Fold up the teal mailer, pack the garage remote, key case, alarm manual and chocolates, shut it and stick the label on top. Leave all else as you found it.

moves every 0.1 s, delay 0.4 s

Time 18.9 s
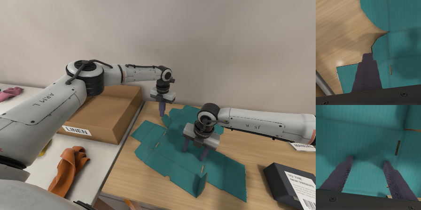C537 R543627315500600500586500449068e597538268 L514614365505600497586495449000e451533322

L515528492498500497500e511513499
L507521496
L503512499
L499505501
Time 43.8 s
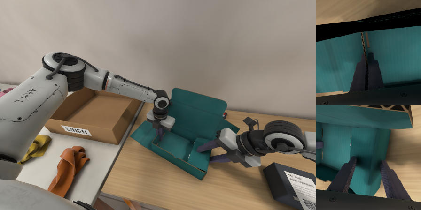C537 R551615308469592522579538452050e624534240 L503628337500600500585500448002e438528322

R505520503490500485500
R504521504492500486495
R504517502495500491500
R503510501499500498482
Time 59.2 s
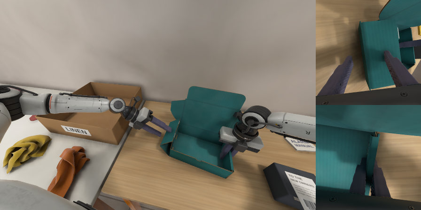C538 R579627311500600500593500462009e616533251 L514611334578562496559423476070e396543307

L507503499501503510500
L507504500501503511492
L505505501500503512500
L503506501500503513500
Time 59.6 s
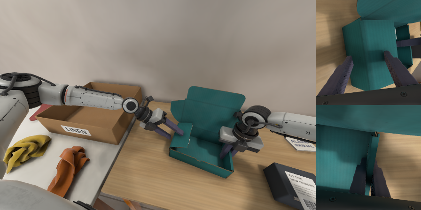C538 R579627311500600500593500462009e616533251 L524610329572569494565429473061e408536314

L503507501500503514500
L503507502500503515500
L502507502500503515500
L502509502500503514496
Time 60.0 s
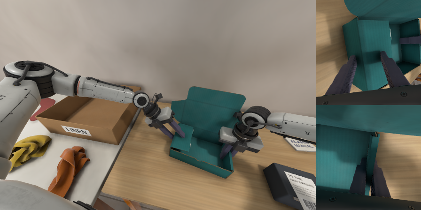C538 R579627311500600500592500462009e616533251 L526612329558581491575442470053e419530318

L502512502502502515500
L501515503504501516500e542488500
L501516504506501517500
L501517504506500517500
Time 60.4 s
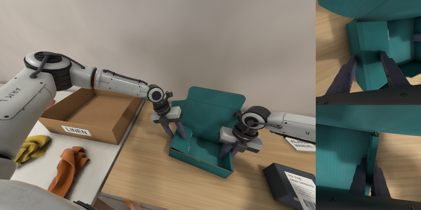C538 R579627311500600500592500462009e616533251 L527616330537592488586461466054e433526321

L499519505506500517488
L497520505506500516485
L499515503504500509500
L499509501502500502482
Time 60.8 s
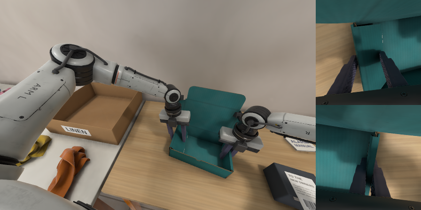C538 R579627311500600500592500462010e616533251 L527622332511599495592488463042e451522320

L497504502
L496504502500500500490
L494504502500500501490
L493504503500500501490
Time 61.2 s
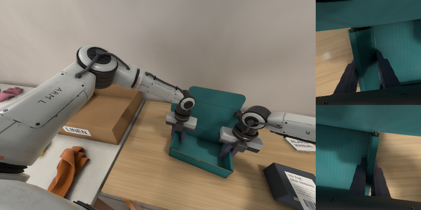C538 R579627311500600500592500462010e616533251 L526626333500600500593500462028e462523319

L494504502501499501490
L495504501501499502490
L497504501500500502490
L497504501500500502490
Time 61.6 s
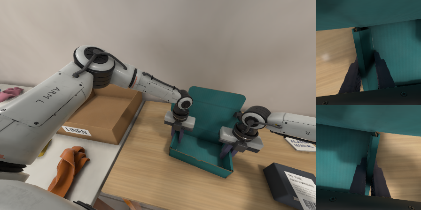C537 R579627311500600500592500462010e615533251 L525626334502600499592498462024e459523319

L497504500500499502490
L498504500500499502491
L499504500500500501493
L500504500500500501493
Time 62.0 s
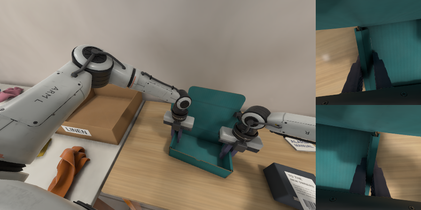C537 R579627311500600500592500462009e616533251 L524626334501600500592499462017e459523319

L500503499500500501495
L501503499500499500495
R500500500500500500515
hold
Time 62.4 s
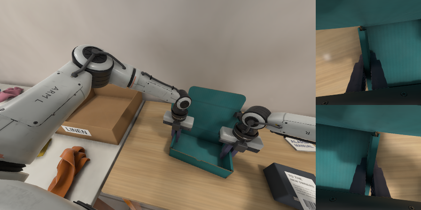C537 R579627311500600500592500462009e616533251 L524626334500600501592500462009e459523319

hold
hold
R500498501
R500490501
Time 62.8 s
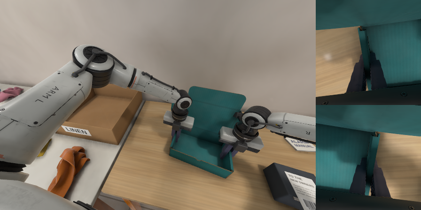C538 R579627311500600500592500462024e616533251 L524626334500600501593501462009e460523319

R500478501
R500464500
R497455500500499500500e501476492
R491455500503498500500
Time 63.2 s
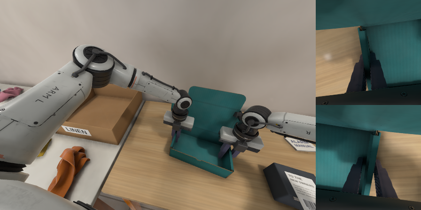C538 R579624311500600500592500462024e616532251 L524626334500600501593501462009e460523319

R483463499507496500500
R474476498511493500500
R468486498514492500475
R466491498515491500500
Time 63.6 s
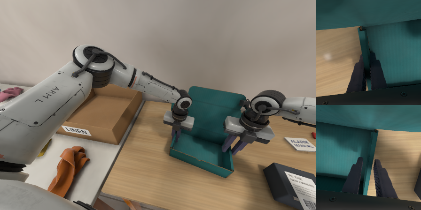C538 R576605311500600504593502464024e616523247 L524626334500600501593501462009e460523319

R465494498515491500500 L500503499499500500508
R464496500515491501500
R463498503515491501500e496496505
R464501506515491501500
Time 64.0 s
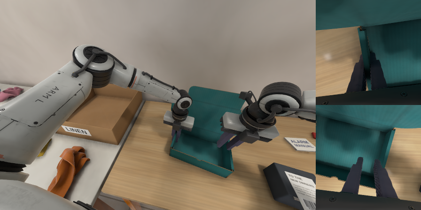C537 R564599310499597522597507475024e618519244 L524626334500600501593500463009e460523319

R465503509516491500500
R466505511516491500500
R467506513515491501500
R467507515515491501500
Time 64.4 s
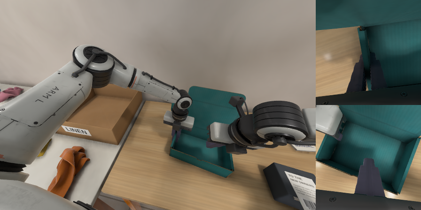C538 R546599311493588546599511492000e616518246 L524626334500600500593500462009e460523319

R464507516513493500500
R459508518507496500500
R463510517
R479513510e480508517
